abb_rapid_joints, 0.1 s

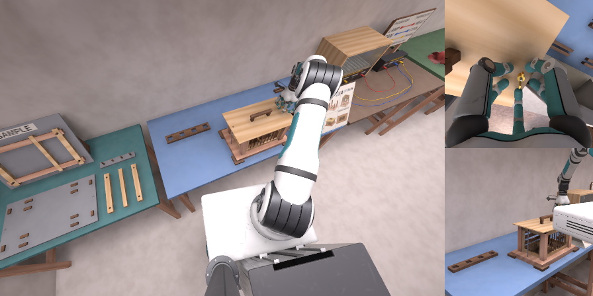R joints 30 61 64 0 54 78, 650 -338 223, 0 0 -100, -31 -95 0, 46, tips 0 -29 146, 29 -9 147, 17 24 147, -21 27 147, -27 -8 147. Torso joints 893. Base. Camera 7 172 1004, 49 -10 -87, -19 -98 0
MoveAbsJ [29.9,61.1,64.5,0.1,54.5,77.8], vmax, fine, tool0;
g_MoveTo 45.6;
Set_thumb [0.0,-29.0,146.4];
Set_index [29.2,-8.6,146.8];
Set_middle [17.3,23.6,146.9];
Set_ring [-20.9,27.1,147.1];
Set_little [-27.2,-8.3,146.9];
Set_torso [893.4];
Set_base [0.0,0.0,0.0];

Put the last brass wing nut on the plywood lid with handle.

MoveAbsJ [30.0,61.0,64.4,0.1,54.6,77.9], vmax, fine, tool0;
g_MoveTo 43.3;
Set_thumb [0.0,-29.1,146.2];
Set_index [27.9,-9.0,146.7];
Set_middle [16.9,23.8,146.3];
Set_ring [-17.9,24.1,147.0];
Set_little [-27.8,-8.7,147.0];
Set_base [0.2,0.0,0.0];
